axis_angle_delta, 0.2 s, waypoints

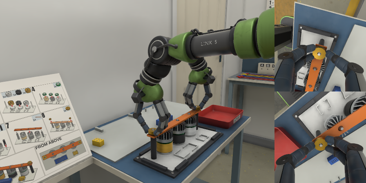R 384 -74 104, 5 9 -99, 48 87 10, 20, tips 0 -20 144, 12 19 146, -12 17 146. L 388 204 103, -10 -1 -99, 98 14 -11, 21, tips 0 19 145, 12 -18 146, -12 -20 146. Base. Camera 2 701 375, 64 -73 -24, -75 -66 -4

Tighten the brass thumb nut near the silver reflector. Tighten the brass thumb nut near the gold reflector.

right position: 0.1 0.0 0.0; rotation: 0.00 0.00 1.00 17.8; gripper: 2.4; thumb: 0.0 -0.1 0.0; index: 0.0 0.2 0.0; middle: 0.0 0.3 0.0
left position: -0.1 0.0 0.1; rotation: -0.01 0.01 1.00 17.5; gripper: 2.4; thumb: 0.0 0.3 0.0; index: 0.0 -0.2 0.0; middle: 0.0 -0.2 0.0
base: 0.0 0.0 0.0
